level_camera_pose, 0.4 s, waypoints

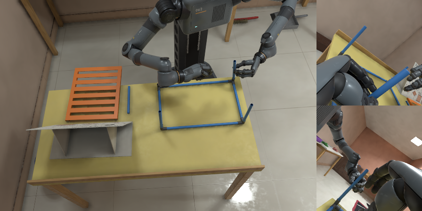R 163 1099 812, 63 76 17, 73 -65 21, 42, tips 17 17 124, 26 76 124, 6 76 125, -13 40 67. L 341 1145 866, -99 16 -6, -7 -8 99, 7, tips 15 -29 124, 24 -53 124, 6 -52 124, -14 -43 56. Base. Camera 2051, -5 86 50, 100 6 0
R541775453563576517573435521042t500500500i500500500m500500500r500500500 L585786467401516494493492599007t500500500i500500500m500500500r500500500 B500500500

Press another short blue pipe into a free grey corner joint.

R541775453563576517573435521041 L586787467401513494493494600000t502485496i499507497m500508495
